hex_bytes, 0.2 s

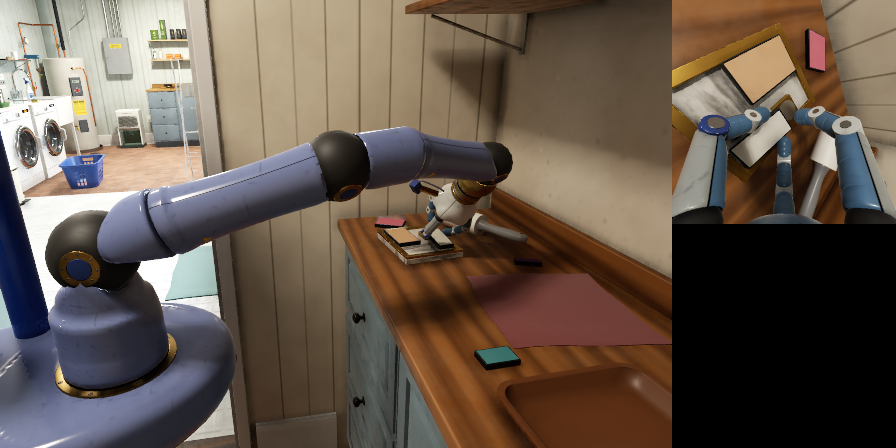R 215 358 957, -21 72 66, 72 -35 61, 35, tips 0 -27 146, 19 11 145, -24 14 146. Base. Camera 409, -1 34 94, 100 2 0

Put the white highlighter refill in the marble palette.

7DB8037FD800800800DC3800800800800800800800800800800800800
